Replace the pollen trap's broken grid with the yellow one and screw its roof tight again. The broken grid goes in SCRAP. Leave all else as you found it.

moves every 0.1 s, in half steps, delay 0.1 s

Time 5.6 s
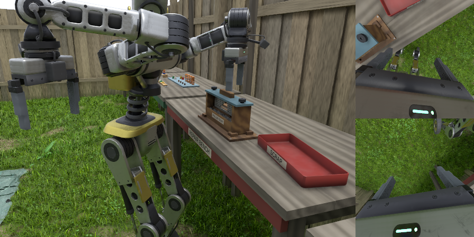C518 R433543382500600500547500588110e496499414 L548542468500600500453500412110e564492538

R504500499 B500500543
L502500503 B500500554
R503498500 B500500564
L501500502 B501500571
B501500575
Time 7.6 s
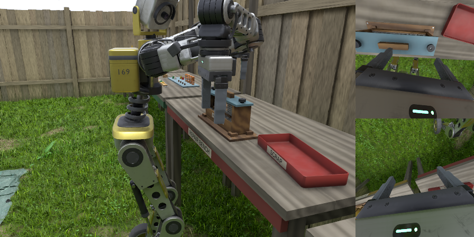C518 R518541386495600493491506599089e552501453 L564542526500600500509500400101e538492593

R535450397427516546460 L491504533500516500460
R538442402421512548475 L487506544500522500474
R542434411417506552500 L480504555500528500500
R549426424412500552500 L479506567500532500500
R557420442410492554500 L478508572501536502500
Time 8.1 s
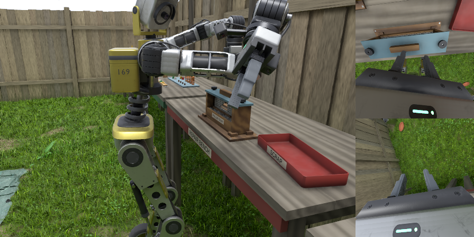C518 R528525361454560434483566573045e555530459 L560543538501600500488500401045e535494606

R561414462409486555500 L477508575501536502500
R567410484410478556500 L476506573500536500500
R575408508412470555500 L476506573500538500500e461512567
R580410537414464556500 L476508573501538502500
R583412561416458555500 L477508575501536502500
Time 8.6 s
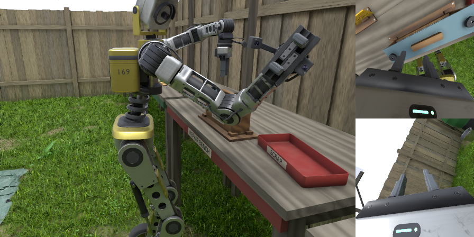C518 R547502360465471411436577500045e539565456 L554545558500600500455500411045e526499624

R586418586419452552500 L476508573500536500500
R587424610422446553500 L477506568500534500500
R586432632427442552500 L480504558500530500500
R583442652431436549500 L485504548501524502500
R576454669437432547500 L490504534503516500500
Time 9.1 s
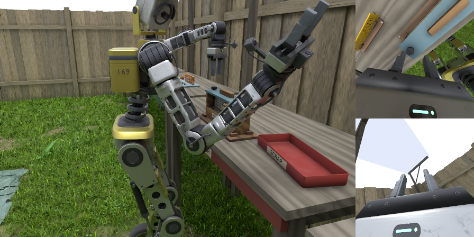C518 R568485386523420445429525434045e517581446 L548546574500600499433500426045e516504636

R571464683439428546500 L495502523502510499500
R560476693442426543500 L498500511500506500500
R552488698447422543500e479448407 L500500503
R542500701450420540500e511438426
R528510703450420540500e538430439
